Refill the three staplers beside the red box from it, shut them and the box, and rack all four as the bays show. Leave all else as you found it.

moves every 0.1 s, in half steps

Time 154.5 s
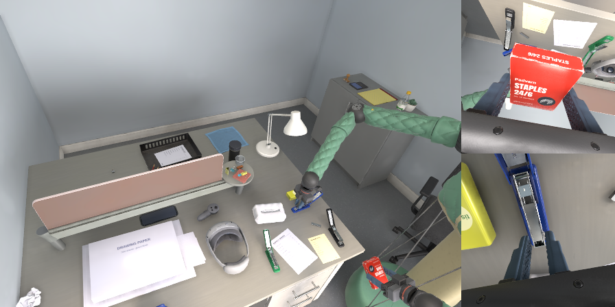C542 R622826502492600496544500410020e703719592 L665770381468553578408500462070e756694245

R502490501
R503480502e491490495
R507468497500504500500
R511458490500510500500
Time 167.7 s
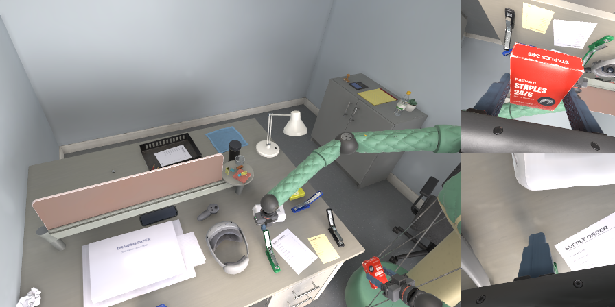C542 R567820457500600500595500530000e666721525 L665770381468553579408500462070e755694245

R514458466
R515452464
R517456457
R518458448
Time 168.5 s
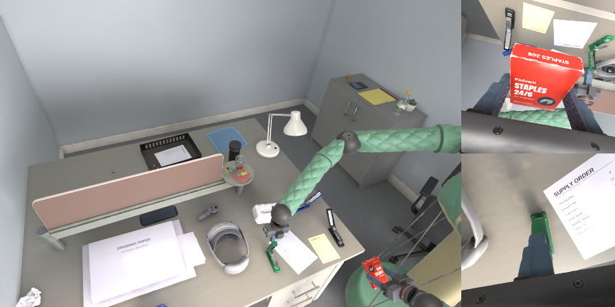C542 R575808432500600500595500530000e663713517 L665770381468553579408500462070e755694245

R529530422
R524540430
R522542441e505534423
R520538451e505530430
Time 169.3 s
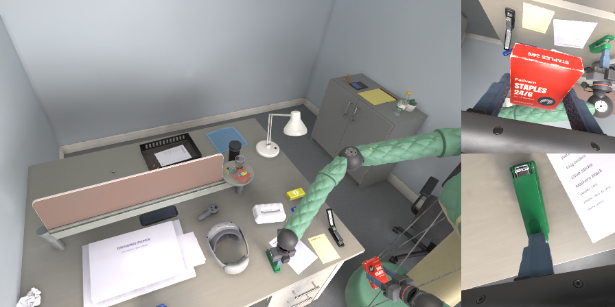C542 R581822412500600500595500530000e664723499 L665770381468553579408500462070e755694245

R503512502
R503508502
hold
hold
hold
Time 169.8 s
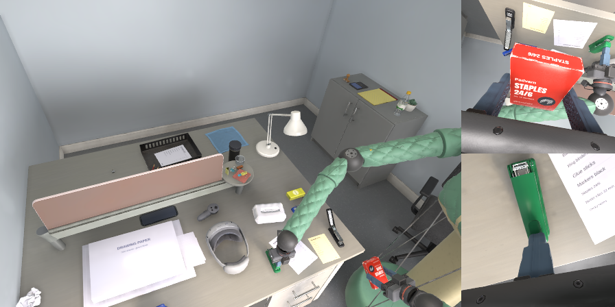C542 R581824412500600500595500531000e664724499 L665770381468553579408500462070e755694245

R502490504
R504480505
R511468513
R523462523
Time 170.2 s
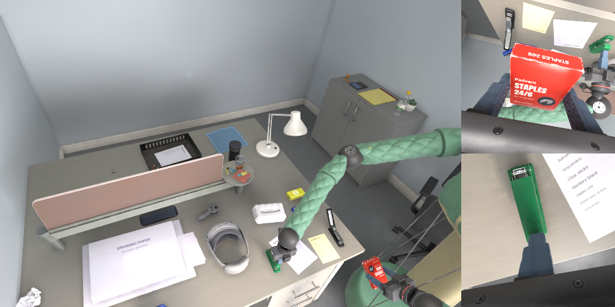C542 R582821413500600500595500530000e663722502 L665770381468553579408500462070e755694245

R543472545500498500500e499484556
R562490563500498500540e504492575
R571514576500498500540e513506583
R572536574500496500540e518518574
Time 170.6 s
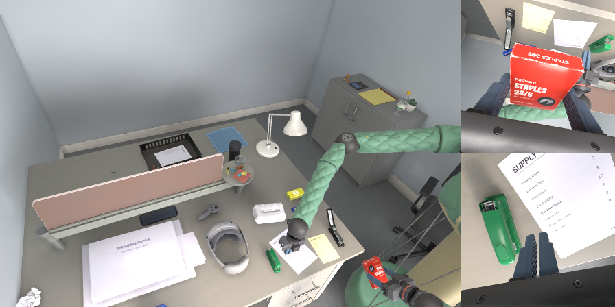C542 R595820427499600500595501532016e664718521 L665769381468553579408500462070e755694245

R568550569500496500540e521528562
R556554558499498497540e521530546
R541548541499500497534
R521536522500500500500
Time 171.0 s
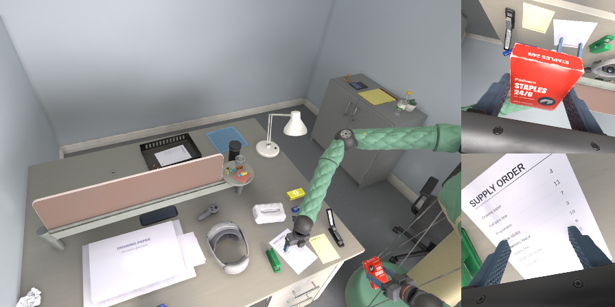C542 R605830437500600500594500533080e669723534 L665770381468553578408500462070e755694245

R512526512
R506516506
R502506501
R502502501
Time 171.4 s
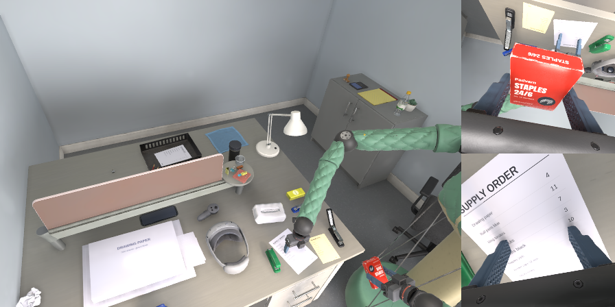C542 R606834438500600500594500533080e670725535 L665770381468553579408500462070e755694245

R501502498500502500500
R502500492500504500500
R506500487500508500500
R507500481500510500500
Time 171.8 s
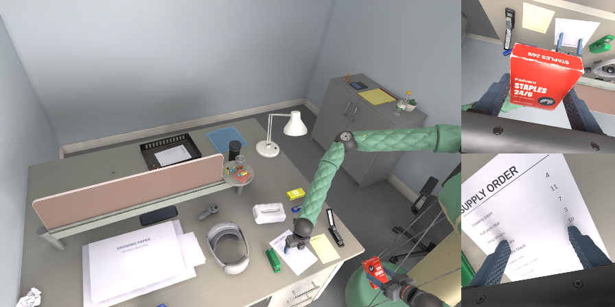C542 R606834437500600500595500530080e670726533 L665770381468553579408500462070e755694245

R506500478499512502500
R506500478499512502500
R508502479500512500500
R507502481500512500500
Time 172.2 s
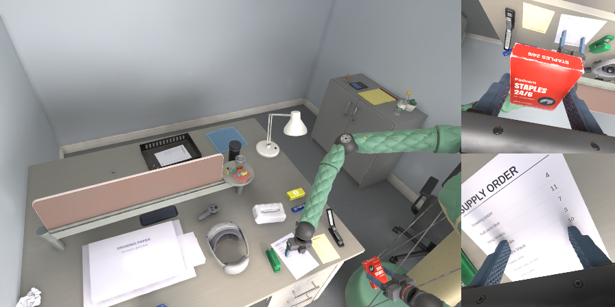C542 R607834432500600500598500521080e669727530 L665770381468553579408500462070e755694245

R506500483499510502500
R506500487500506500500
R504502493500504500500e498504480
hold
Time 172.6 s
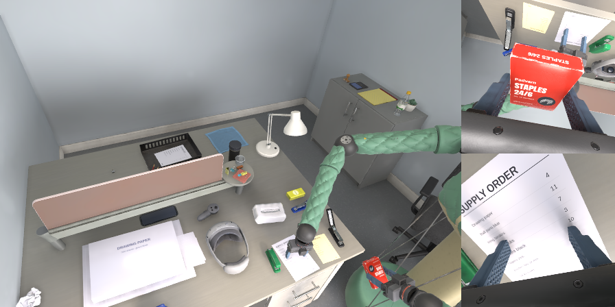C542 R607834430500600500599500516080e669727528 L665770381468553579408500462070e755694245

hold
hold
R502494501
R503486502
R503470507499502502500
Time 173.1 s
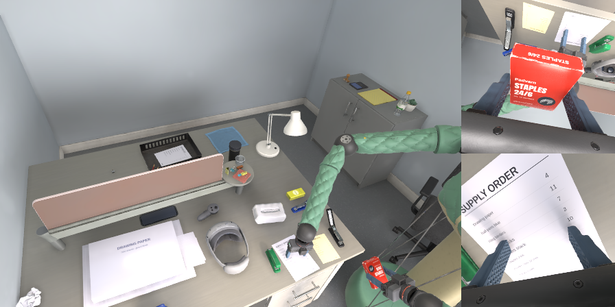C542 R607834430500600500599500516080e668726528 L665770381468553579408500462070e755694245

R507458516499506502500
R516454540500518500500
R523458566500530500500e511480558
R530462586498540499500e520480575
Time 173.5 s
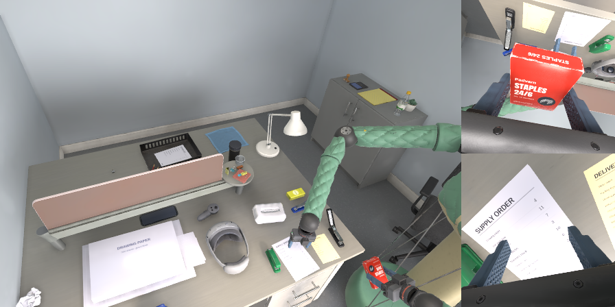C542 R611824440499600500600501499080e670721539 L665770381468553579408500462070e755694245

R533462600498546499468e529482588
R535462603500546500500e535484589
R537464604500548500500e539488587
R536464606501550498500e545486588
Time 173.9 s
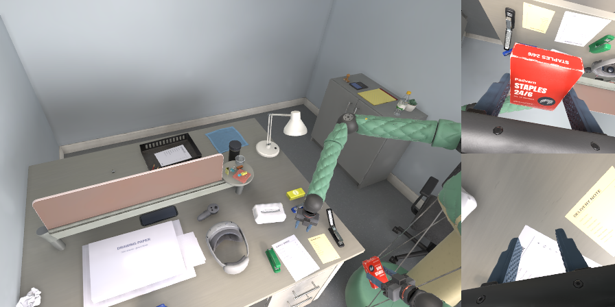C542 R617817459499600500595501469048e678716561 L665769381468553578408500462070e755694245

R536464606501548498500e547484585
R537464602498546499500e548482578
R536464606498548499500
R534464605500548500500
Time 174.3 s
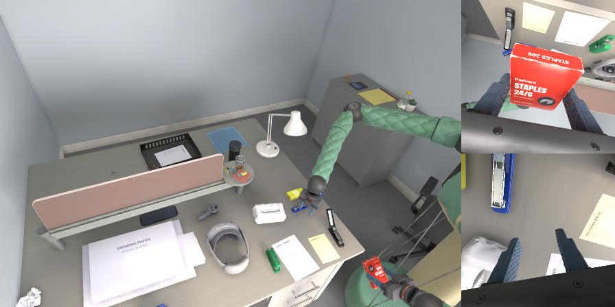C542 R625810482500600500577500437048e691711582 L665769381468553579408500462070e755694245

R535466603500548500500
R532466597501546498500e556482562
R531468591501542498500e553478556
R523476566500530500500
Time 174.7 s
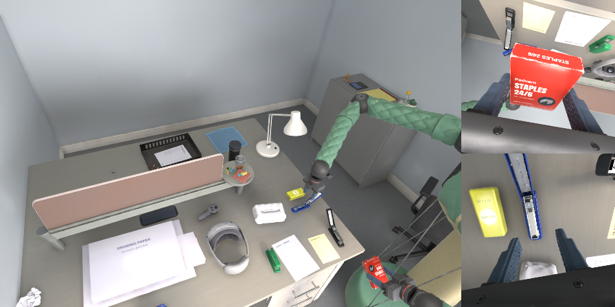C542 R632802505500600500549500413048e705707598 L665769381468553578408500462070e755694245

R515486542500518500500
R508492521 L502498501
R504496505500502500500
R502498501
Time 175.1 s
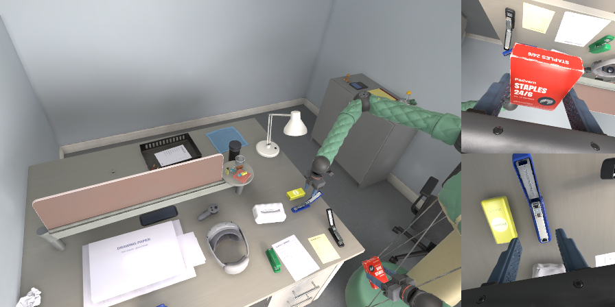C542 R634801508500600500544500410048e710706602 L665770381468553578408500462070e755694245

hold
hold
hold
R523498512500500500460
R547500524500500500460
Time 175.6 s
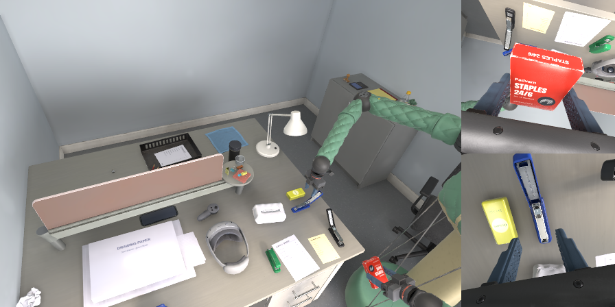C542 R635801509500600500544500410048e711706603 L665770381468553579408500462070e755694245

R573500535500500500460
R591500543500500500462e560492544
R598508548e566490545
R594522545
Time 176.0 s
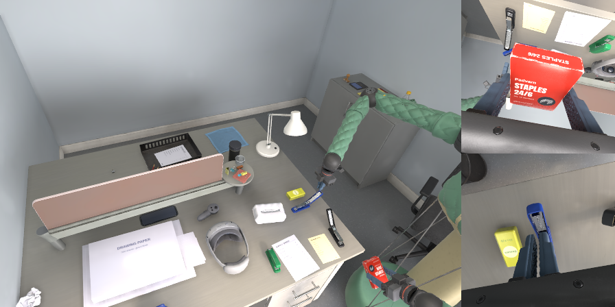C542 R653802518499600500544501410000e725704613 L666769381468553579408500462070e755694245

R576548537
R553570525
R520576510
R496568500
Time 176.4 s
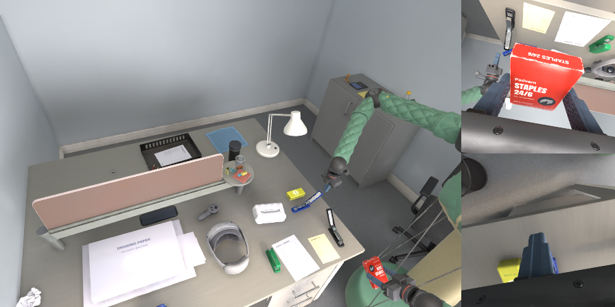C542 R664816523500600500544500410000e732709616 L666769381468553578408500462070e755694245

R480528490500498500500e468512480
R474486484
R472460485
R468454483
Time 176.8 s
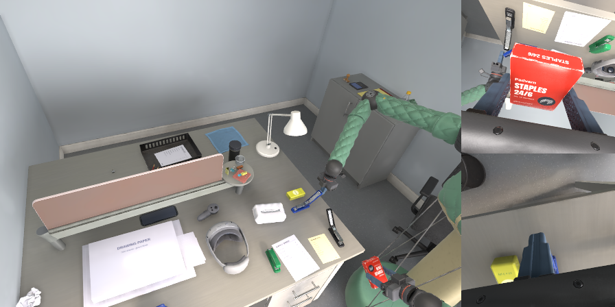C542 R659817521500600500544500410000e728709613 L665770381468553578408500462070e755694245

R461454479
R452458475
R440464471
R433476468e439500458
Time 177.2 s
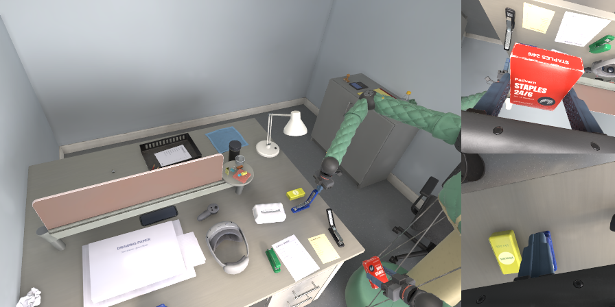C542 R648808515500600500544500410000e720708609 L665770381468553578408500462070e755694245

R424492463e431506449
R421510461e429514443
R429530464e437524443
R435542468
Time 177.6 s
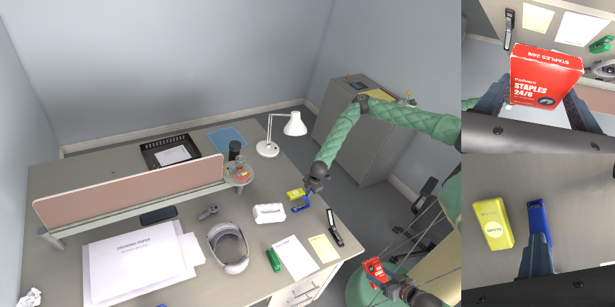C542 R631810507500600500544500410000e707710598 L665770381468553579408500462070e755694245

R444544473
R454540479
R469532486
R482526491
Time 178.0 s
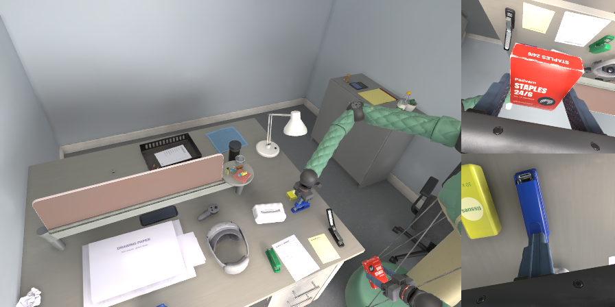C542 R621820502500600500544500410000e699716589 L665770381468553578408500462070e755694245

R492518498
R500516500
R502512501
R503508502
